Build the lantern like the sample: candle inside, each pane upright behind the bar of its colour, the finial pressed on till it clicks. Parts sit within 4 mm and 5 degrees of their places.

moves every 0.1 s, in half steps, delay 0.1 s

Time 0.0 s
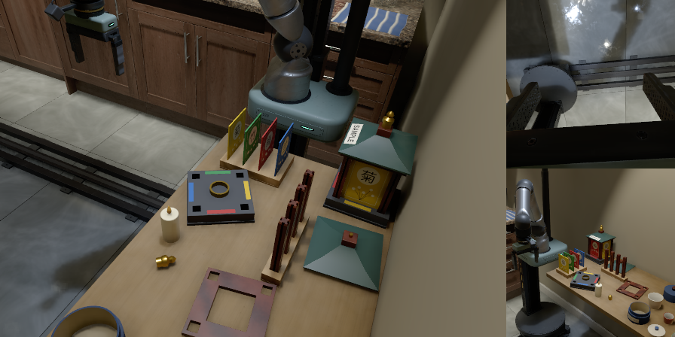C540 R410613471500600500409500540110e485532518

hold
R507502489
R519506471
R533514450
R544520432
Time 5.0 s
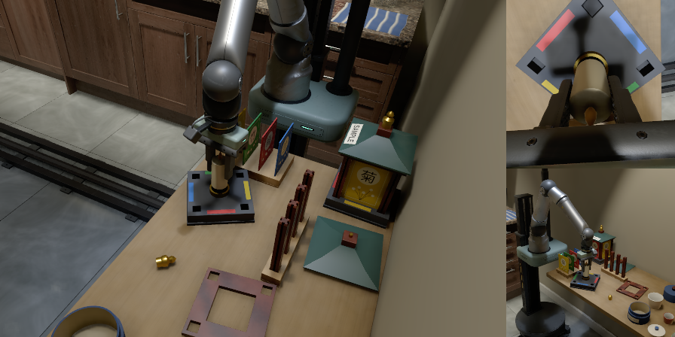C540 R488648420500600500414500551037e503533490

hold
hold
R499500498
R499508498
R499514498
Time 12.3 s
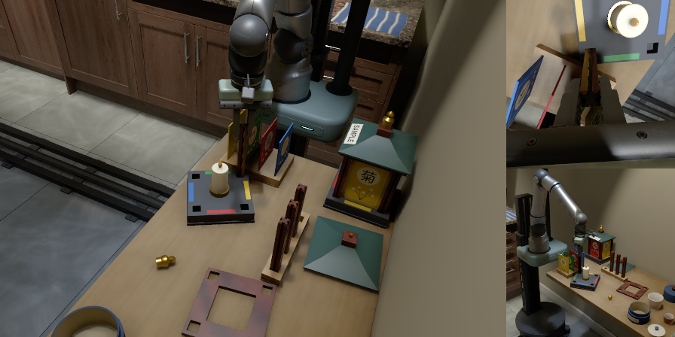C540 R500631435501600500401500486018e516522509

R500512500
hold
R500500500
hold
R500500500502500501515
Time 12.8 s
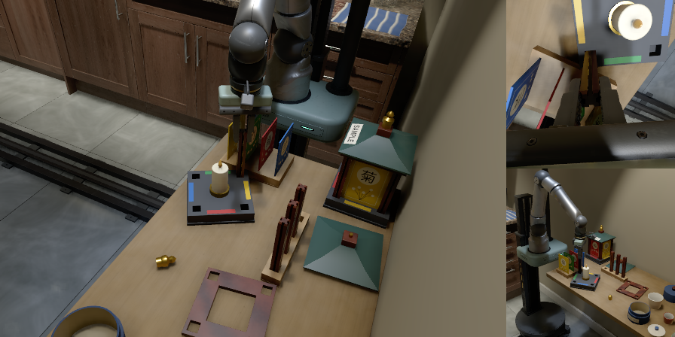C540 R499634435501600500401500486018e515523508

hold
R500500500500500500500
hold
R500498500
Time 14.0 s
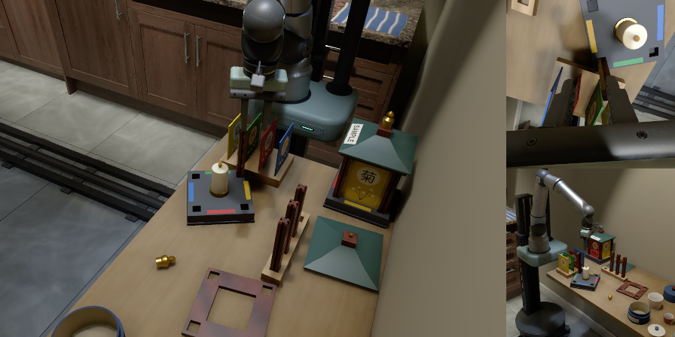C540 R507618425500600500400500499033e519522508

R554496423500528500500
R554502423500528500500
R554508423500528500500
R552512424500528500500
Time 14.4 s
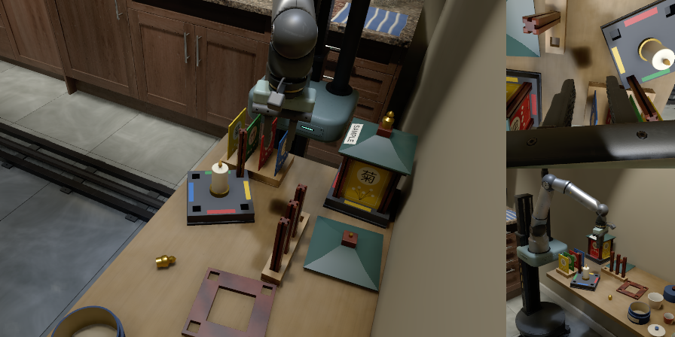C540 R517617410500600500402500518033e516527495

R548516431498526501500
R543520441498522501500
R528524460500514500500
R513522479
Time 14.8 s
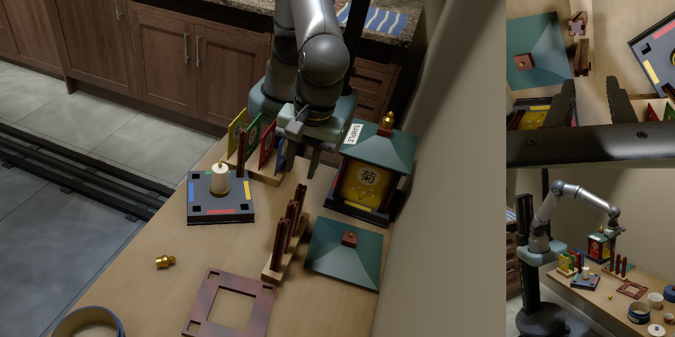C540 R529622393500600501408499539033e518535480

R504512493498500499500
hold
hold
hold
R501512502
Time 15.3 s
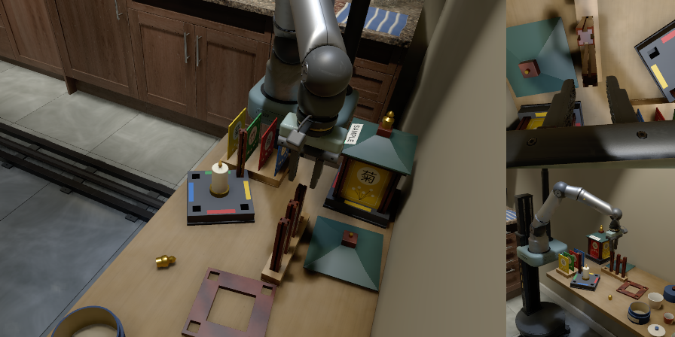C540 R530624392500600500408500539033e518537477

R501524502
R502536499
R502542501
R502536501
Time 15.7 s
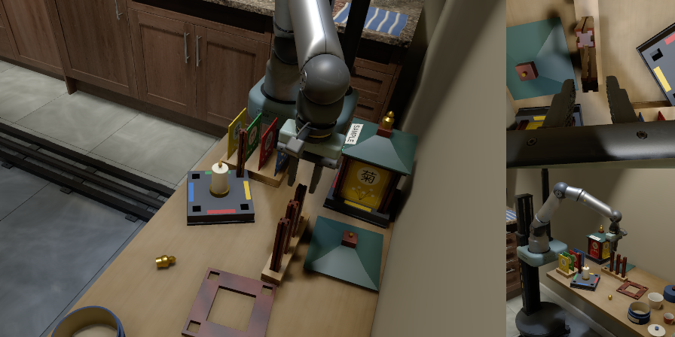C540 R530629392500600500408500539033e518538476

R500526500500502500480
hold
R500500500
R500496500
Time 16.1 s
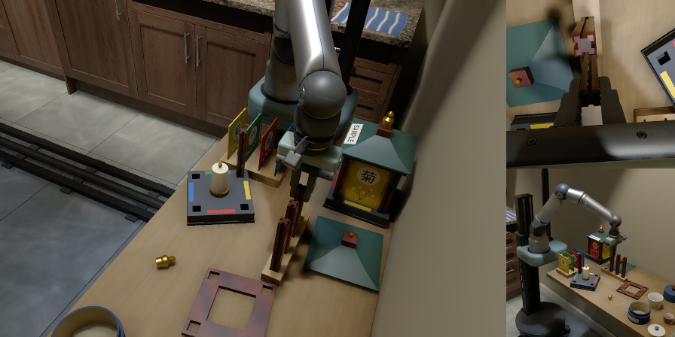C540 R530635392500600500408500540018e518539474

R500490500
R500478500500498500494
R500464500500494500500
R500448500500488500500
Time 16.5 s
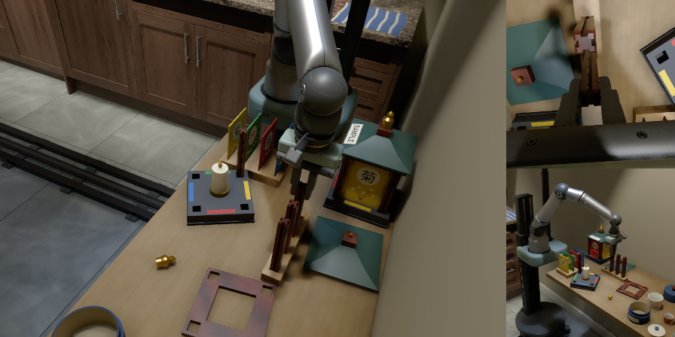C540 R530633392500600500408500540018e518539475

R496440501500480500500
R481446508500478500500
R463462515500478500500
R443480526500474500500
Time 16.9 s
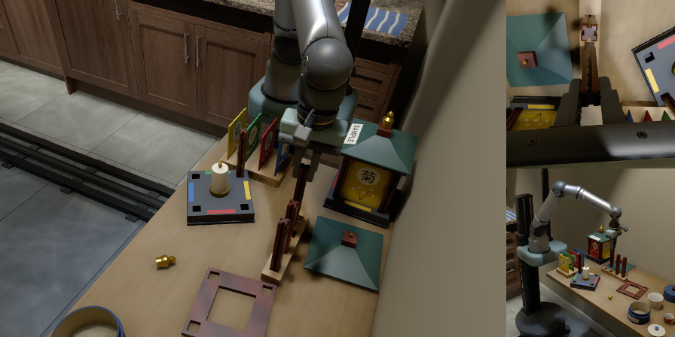C540 R530622392500600500404500529018e517536479

R427496537500470500500e467486535
R422508545500468500500e465486538
R427516547500468500500e471486536
R442524545502472499500
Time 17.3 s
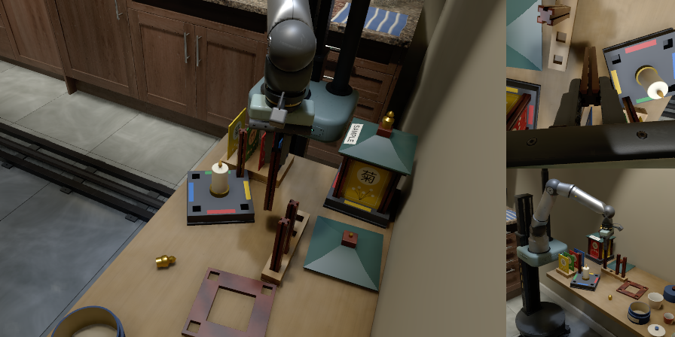C540 R513619400500600500400500505018e511532487

R457528536500478500500
R475530520501486502500
R492524509501492502500
R498516501
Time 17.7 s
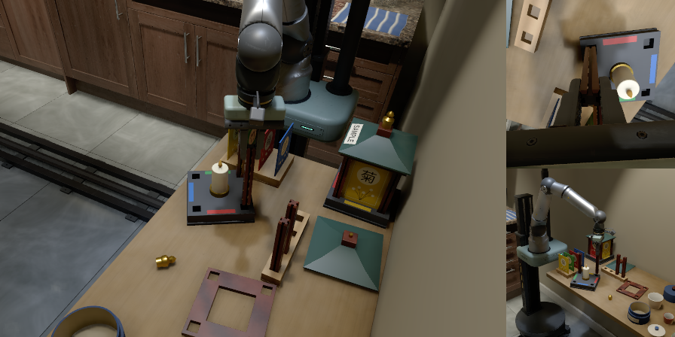C540 R504624408500600500401500488018e507531492

hold
R500500500
hold
hold
R500508500
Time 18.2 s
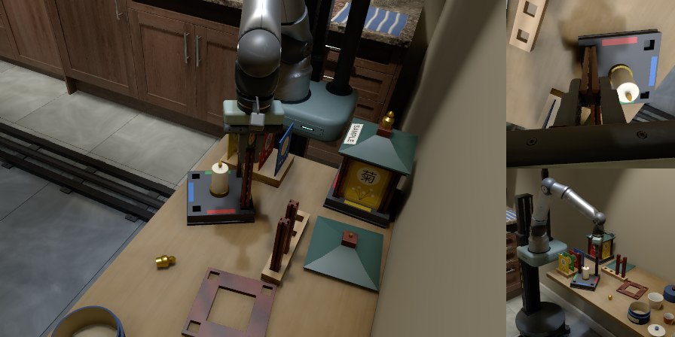C540 R503626408500600500401500486018e507531491

R499516498501500498500
R499522498
R500524500
R502524499
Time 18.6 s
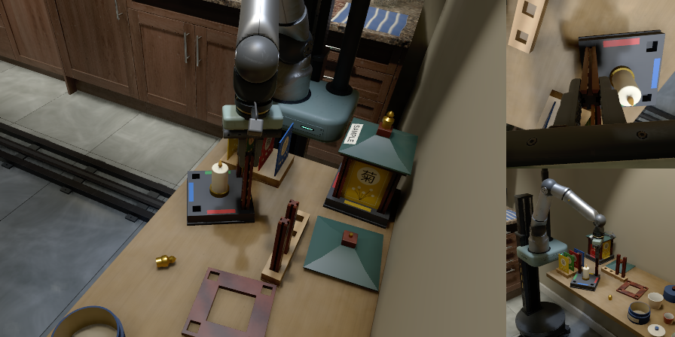C540 R503630408501600501401501486018e506532490

R500522500
R500514500
hold
hold
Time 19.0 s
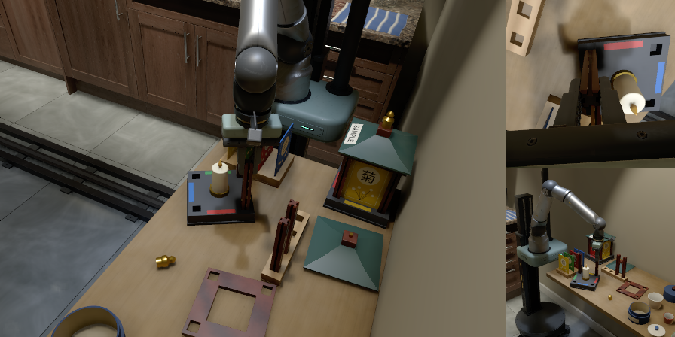C540 R503634408501600501401501486018e505533488

R500500500500500500515
hold
hold
hold
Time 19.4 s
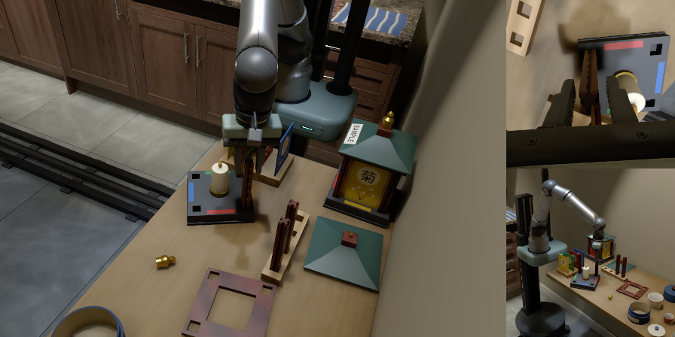C540 R503634408501600501401501486033e505533488

R500488500500504500500
R500468500500510500500
R502448499500516500500
R503434495500522500500
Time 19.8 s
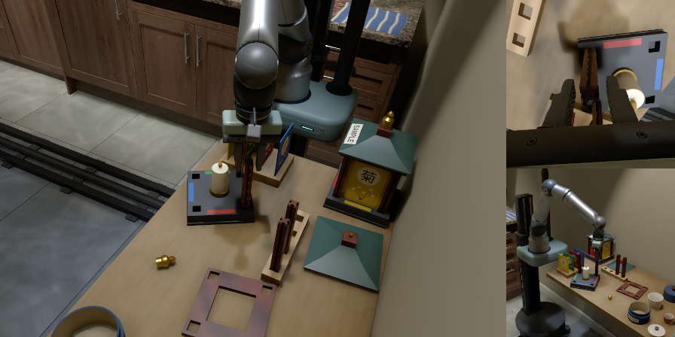C540 R503631408501600500400501490033e506532489

R516436478500526500500
R537454451500528500500
R552478430501532502500
R562498421501534502500
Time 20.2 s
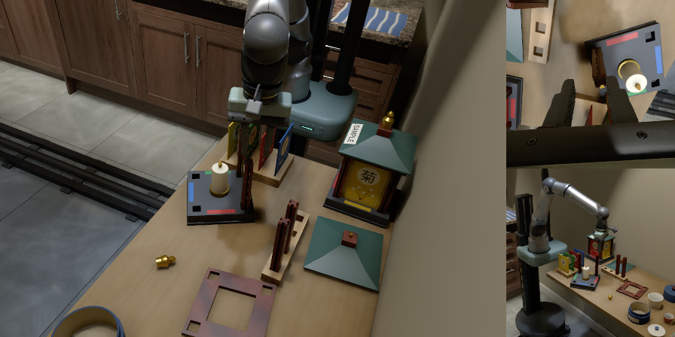C540 R508618403501600500400501509033e510531489

R564512420500532500500
R558524424500532500500
R545530440498524501500
R527530465498512501500
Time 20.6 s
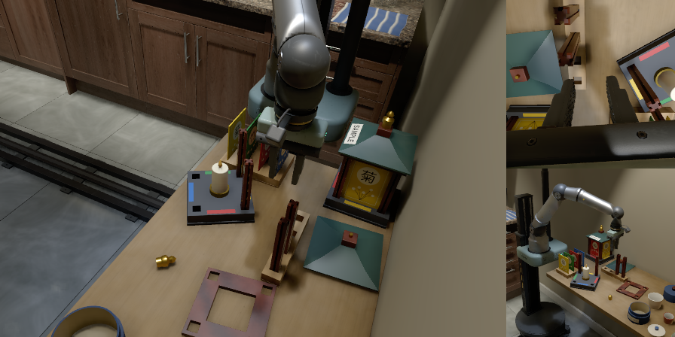C540 R521619385500600501406500535033e515541473

R510520484
R503510495
R502502499
hold
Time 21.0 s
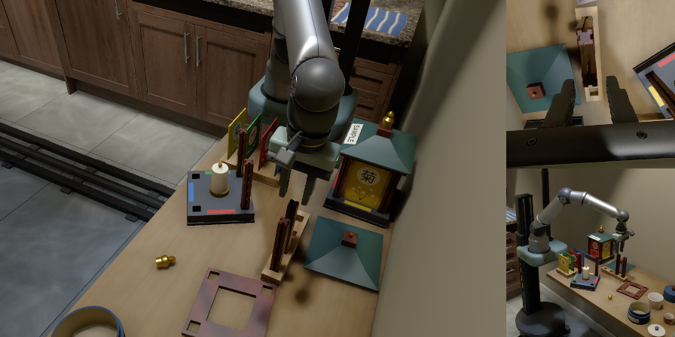C540 R525624380500600500408500540033e517545468

hold
R501512502
R501524502
R500536500
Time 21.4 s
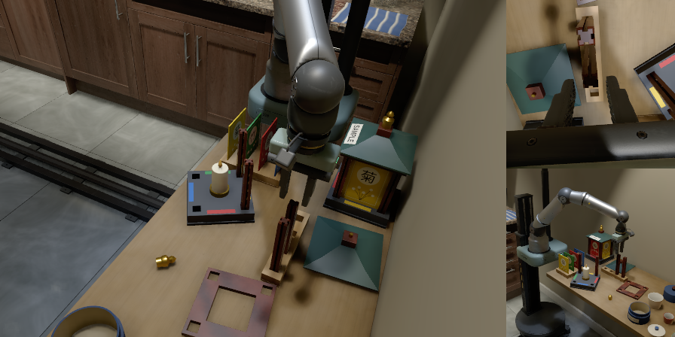C540 R525626381500600500408500539033e517545468

R501542502e489512491
R502536501
R500524500500500500480
hold
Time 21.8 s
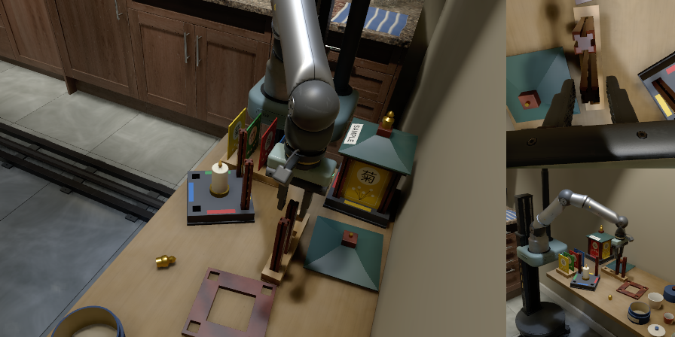C540 R525633381500600500408500539033e515547466

R500500500
R500496500
R500490500
R500476500500500500494
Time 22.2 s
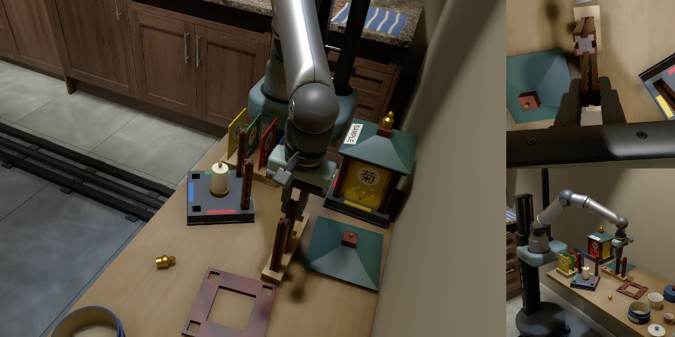C540 R525634381500600500408500539018e515547466

R499460502
R495448504
R485444507500498500500
R459454517500490500500
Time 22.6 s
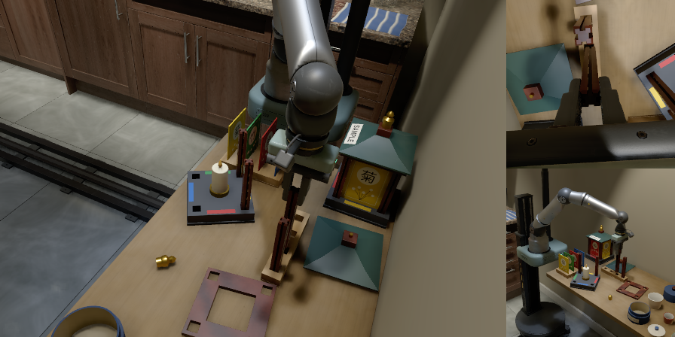C540 R524624381500600500408500539018e516545468

R432468531500480500500
R414482541499472498500
R410490542502468499500
R406498543502466499500
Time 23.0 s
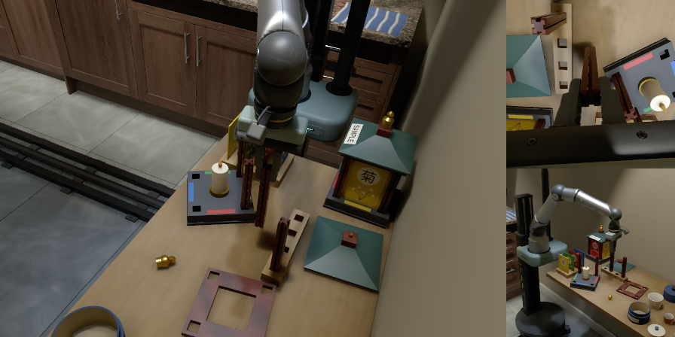C540 R509618388500600500403501523018e510540476

R409502544500466500500
R408508547500466500500
R411514544501468502500
R420520541501476502500
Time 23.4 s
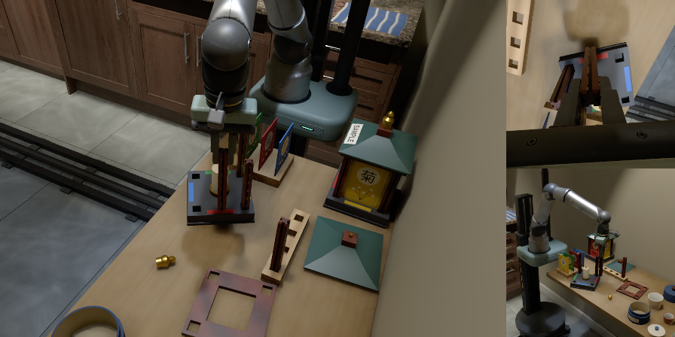C540 R488619398500600500400500497018e502537484

R437524534500484500500e467502523
R462528520500492500500
R484528509
R496516501
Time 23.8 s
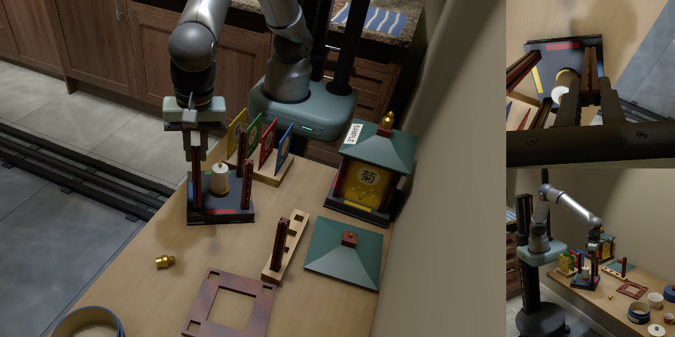C540 R476625404500600500401500486018e495538488

hold
R500500500
hold
R502500499
R502508499
R500518500
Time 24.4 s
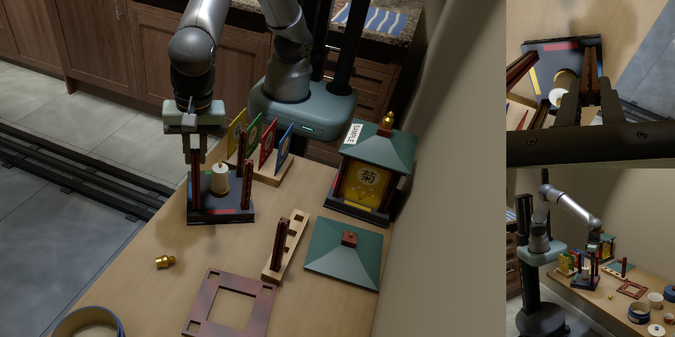C540 R476626404500600500401500487018e495538488

R500522500
R500524500
R500524500
R500522500
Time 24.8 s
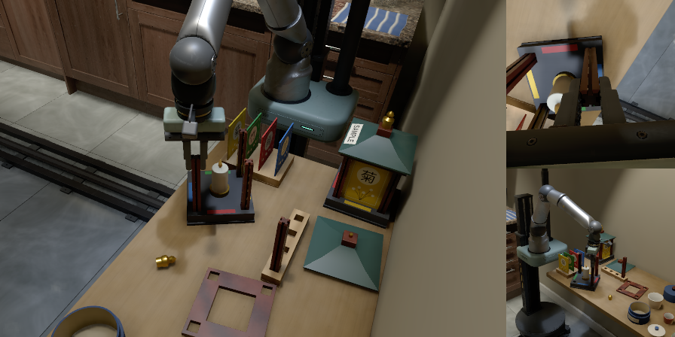C540 R476631404500600500401500487018e494539487

R500512500
R500504500
hold
hold
R500502500499500498515
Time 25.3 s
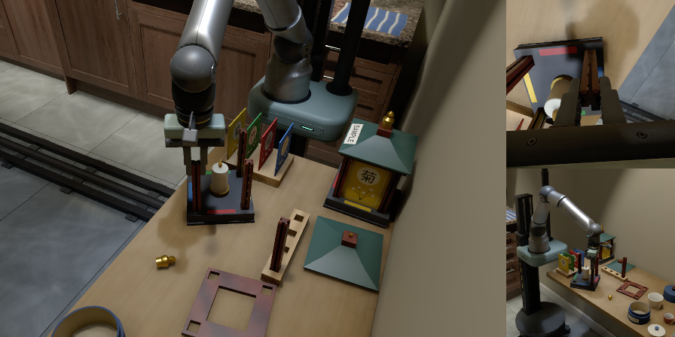C540 R476634404500600500401500487018e494540486

hold
hold
hold
R500488500
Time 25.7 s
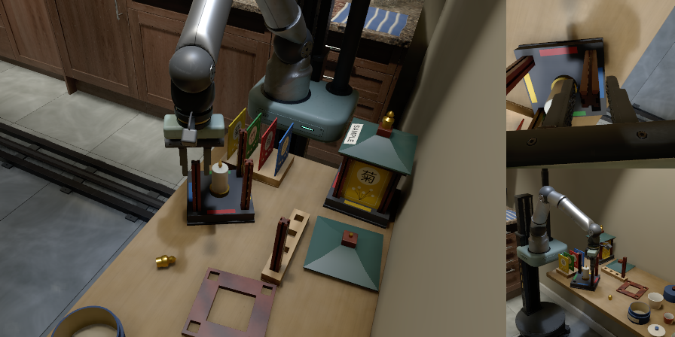C540 R476634404501600500401501487033e493540486

R500470500
R503448495
R509430489
R525428473500504500500
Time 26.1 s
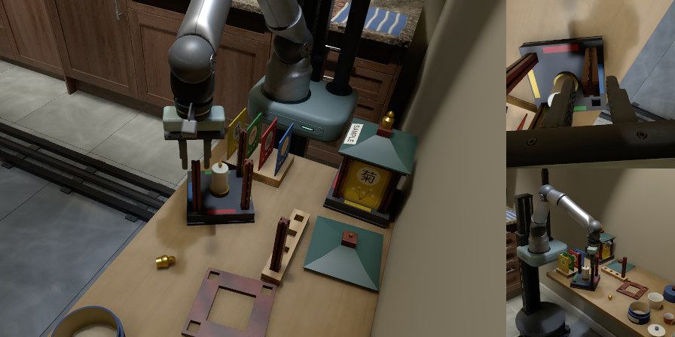C540 R476628404501600500401501487033e495538487

R547440454501516502500
R564462441501526502500
R573480436500530500500
R576496433500532500500
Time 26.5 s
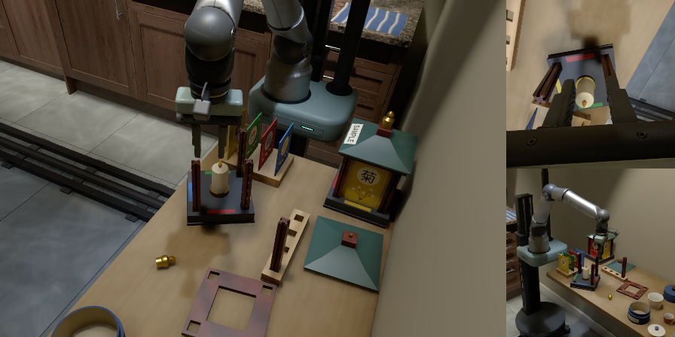C540 R486615395500600500400500498033e500539483

R576506435500534500500
R578512439500534500500
R578518441500534500500
R577526443500528500500
